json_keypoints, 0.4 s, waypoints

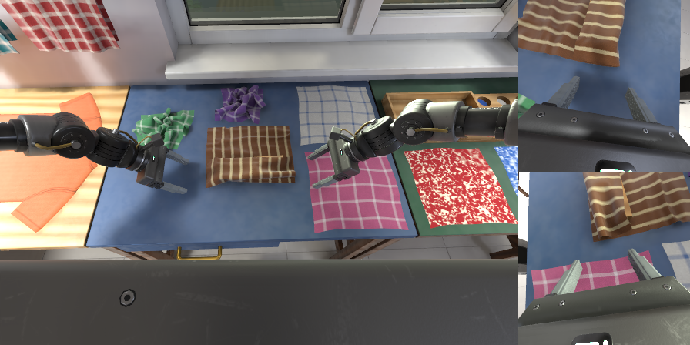R 471 -166 817, -3 64 -77, 100 5 0, 84. L 455 219 817, 4 -64 -77, -100 -5 0, 84. Base. Head 0 62. Camera 115 0 1474, 47 0 -88, 0 -100 0
{"right": {"points": [474.6, -243.0, 909.2, 418.9, -168.9, 817.0, 522.8, -163.4, 817.2]}, "left": {"points": [450.2, 296.3, 909.1, 402.7, 216.4, 817.0, 506.7, 222.0, 817.4]}, "base": [0.0, 0.0, 0.000], "head": [-0.001, 1.081]}

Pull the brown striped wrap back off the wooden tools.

{"right": {"points": [479.6, -224.9, 929.9, 426.0, -157.2, 832.4, 527.0, -152.0, 833.0]}, "left": {"points": [457.0, 279.5, 928.5, 412.4, 206.2, 831.2, 510.6, 211.5, 831.9]}, "base": [0.1, 0.0, 0.000], "head": [-0.004, 1.082]}
